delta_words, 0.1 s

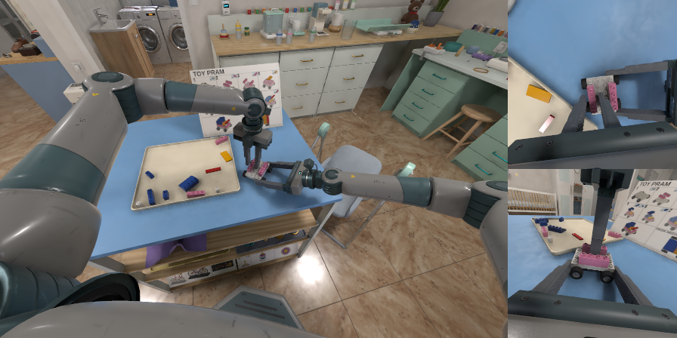R 41 557 463, -84 34 43, 45 0 89, 95. L -5 526 487, 0 100 0, 89 0 -45, 30. Base. Head 12 49. Camera 1378, 0 75 66, 100 0 0

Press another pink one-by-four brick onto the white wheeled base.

R right 1 down 1 tipaway 0 close 10 L left 1 up 11 tipaway 0 B500500500
